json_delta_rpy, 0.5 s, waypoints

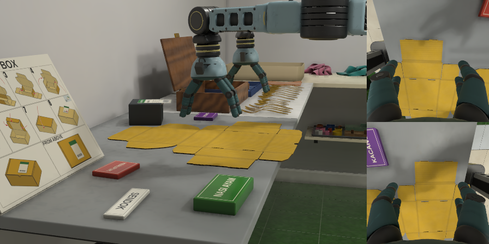R 581 -256 926, -5 0 -100, -100 3 5, 112, tips 19 -66 131, 19 66 131, -19 66 131, -19 -66 131. L 596 197 926, -5 0 -100, 100 -4 -5, 112, tips 19 66 131, 19 -66 131, -19 -66 131, -19 66 131. Base. Camera 311 1393 1139, 28 -94 -19, -96 -28 -1

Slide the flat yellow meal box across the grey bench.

{"right": {"position": {"x": -2.1, "y": 0.4, "z": -109.8}, "rotation": {"roll": 0.1, "pitch": 0.4, "yaw": -0.2}, "thumb": {"thumb_x": 0.0, "thumb_y": 0.1, "thumb_z": 0.0}, "index": {"index_x": 0.0, "index_y": -0.1, "index_z": 0.0}, "middle": {"middle_x": 0.0, "middle_y": -0.1, "middle_z": 0.0}, "ring": {"ring_x": 0.0, "ring_y": 0.1, "ring_z": 0.0}}, "left": {"position": {"x": 1.1, "y": -1.5, "z": -109.5}, "rotation": {"roll": 0.0, "pitch": 0.1, "yaw": 0.0}}, "base": {"forward": 0.0, "left": -0.4, "turn_left": 0.0}}
